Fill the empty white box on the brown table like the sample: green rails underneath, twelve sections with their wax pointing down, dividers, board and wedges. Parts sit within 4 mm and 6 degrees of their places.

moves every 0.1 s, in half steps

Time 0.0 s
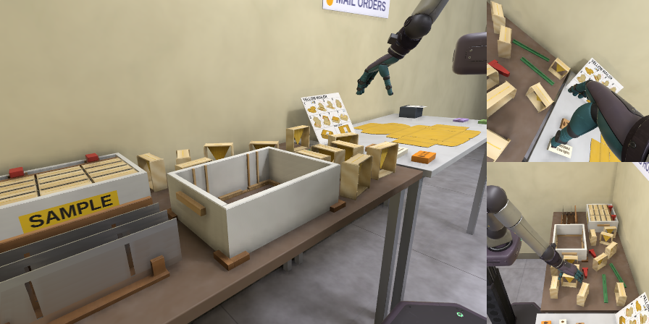C518 R619521514500600500437500578096t515488623i521606624m504606625r487607622l472604602e675393471

R501498498
R501504498
R501516498e500518500
R501534498e500536500
R501550498e500552503
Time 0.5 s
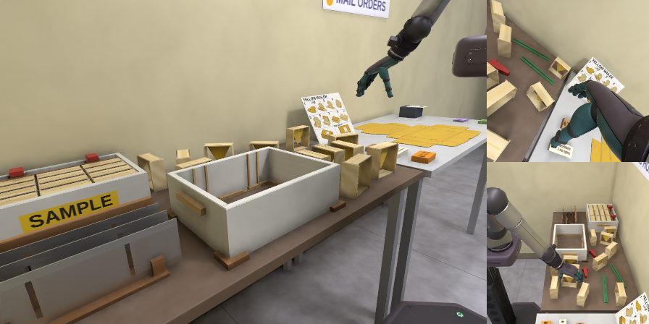C518 R619524515500600500437500578096t515488623i521606624m504606625r487607622l472604602e676396471

R500560497e501558508
R500560497e501560508
R500556497e500556506
R501550498e500550500
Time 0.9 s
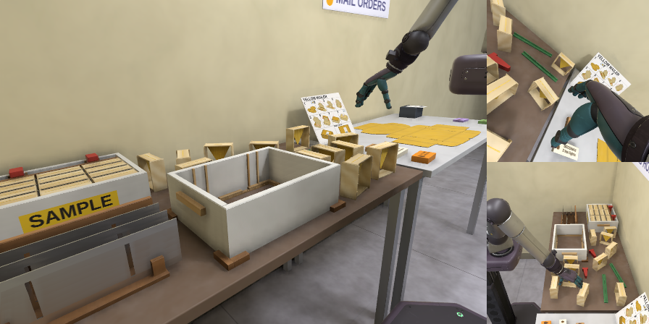C518 R619534514500600500437500578096t515488623i521606624m504606625r487607622l472604602e676406472

R501548498e500550497
R501548498e498550496
R501542498e499544489
R501526498e499530489
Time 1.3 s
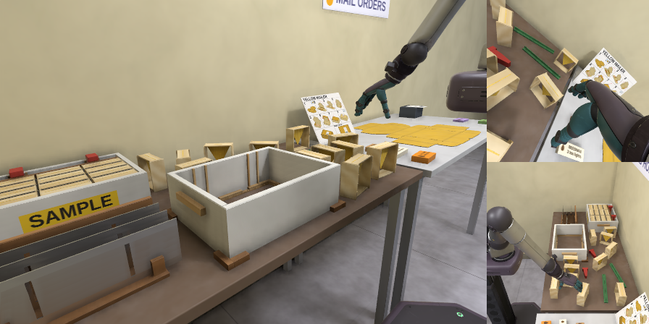C518 R619543515500600500437500578096t515488623i521606624m504606625r487607622l472604602e676414472

hold
R501502498
hold
hold
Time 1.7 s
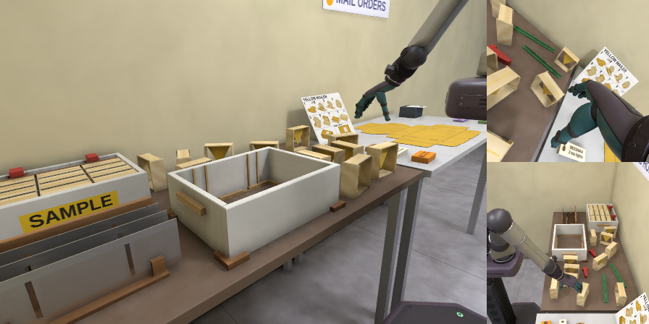C518 R619544514500600500437500578096t515488623i521606624m504606625r487607622l472604602e675416471

hold
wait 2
Ri501500500r500489501l500498501
Ri502500500m501500500r500458494l502476507
Ri502500500m502500500r502437467l506446496
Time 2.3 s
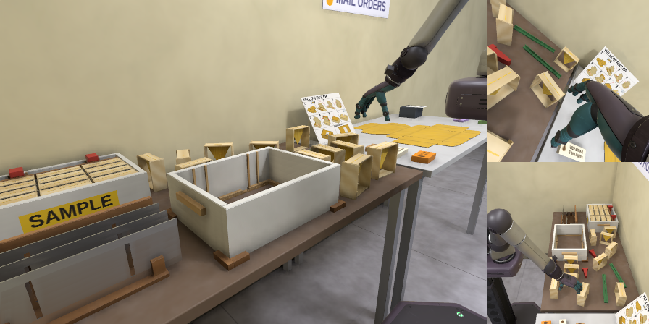C518 R619544515500600500437500578096t515488623i522605624m504606625r487577620l473589608e676416471

Rm502500500r503449447l507439468
Rr502477457l505461455
Rl501489465
Rr500500496l500501484
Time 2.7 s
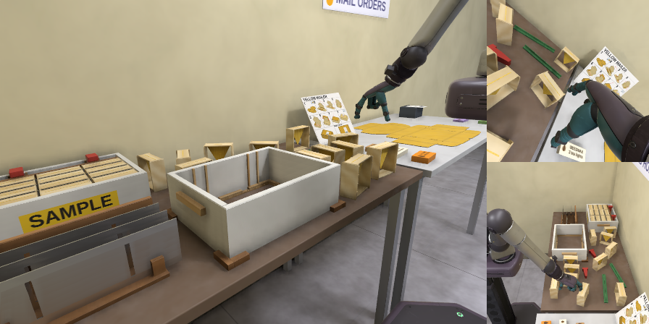C518 R619544515500600500437500578096t515488623i523606624m506606625r490540571l478538564e676416471

Rt500501500i501499500m500499500r500501495
R500480500t500512501i500485501m500488500l501500497
R499452502i500485501
R496416517500502500500t500514501i500487500m500488500
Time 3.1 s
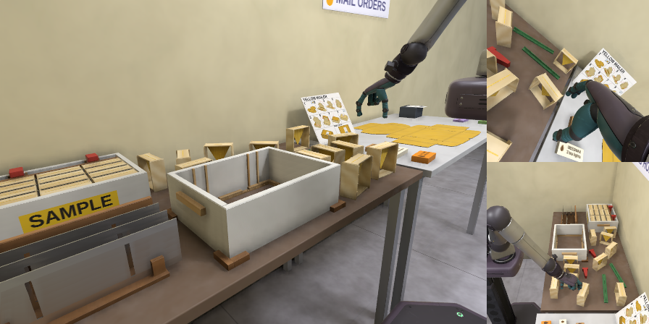C518 R619540515500600500437500578079t515499624i523591625m506595625r490540566l479539560e675414468

R492390540500504500500t500512500i500489500m500488500
R484386573t500513500i500488500m500488500
R478398602500504500500t500513500i500488500m500488500
R471422628500506500500t500512500i500488500m500488500
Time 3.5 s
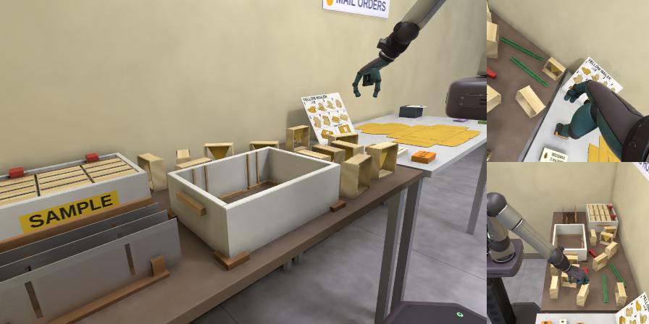C518 R616522528500600500439500579050t515514624i523577625m506581625r490540566l479539560e669406458

R468446644t500510500i500488500m500488500
R467468649500506500500t500509500i500488500m500488500
R470484645t500509500i500495500m500489500
R474494625502504501500t500508500i500496500m500495500
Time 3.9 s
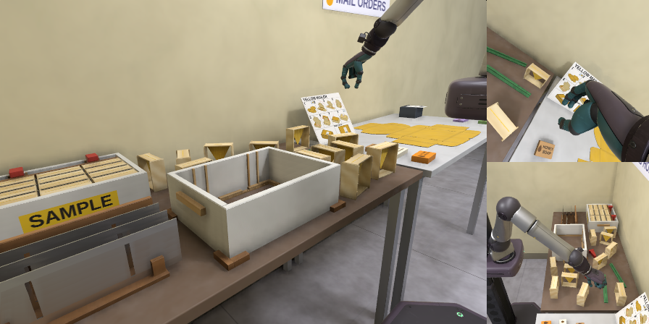C518 R611516554500600499441501581025t515526625i523565625m506566626r490540566l479539560e660411467

R480498596t500504500m500496500
R487500560503502500500t500500499
R495498530t500506498i500496499m500495498r500500499l500501499
Rt500502500i501500500m500499500r500500499
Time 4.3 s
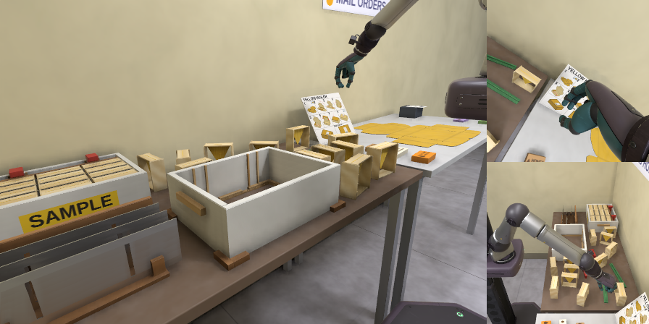C518 R609516565500600500442500582016t515530623i524562625m506562625r490540566l479539559e656417475

Ri500501500m500501500r501500500
Rr500500501l500500501
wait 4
R501498496
hold
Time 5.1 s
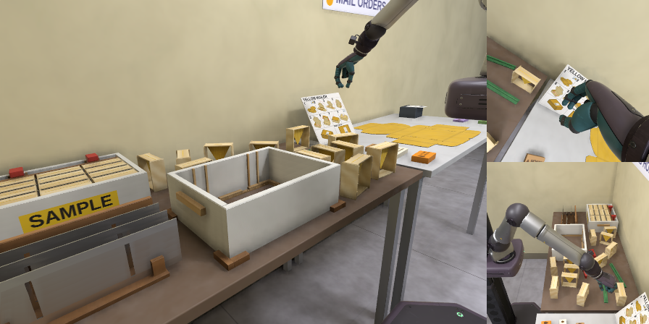C518 R609516565500600500442500582019t515530624i524564625m506564625r490540567l478539560e656417475

hold
hold
R501498498 B500501500
B502508500
B506519500
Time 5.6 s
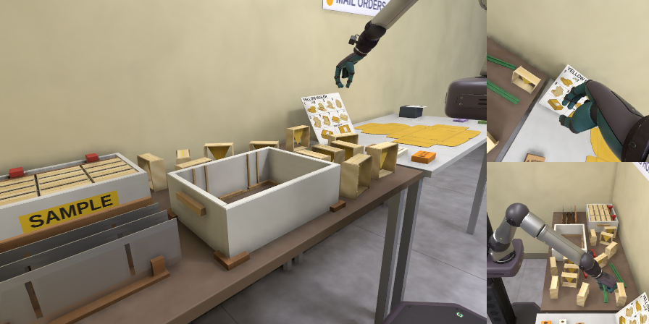C518 R608516564500600500442500582019t515530624i524564625m506564625r490540567l478539560e655417475

B509532500
B512544500
B514553500
B516557500
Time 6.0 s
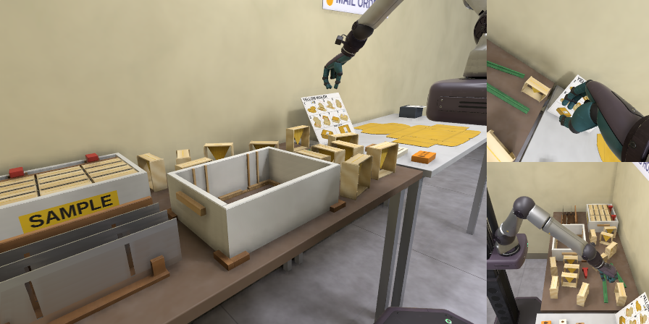C518 R591516557500600500442500582019t515530624i524564625m506564625r490540567l478539560e638417467

B516559500
B516558500
B515554500
B513547500
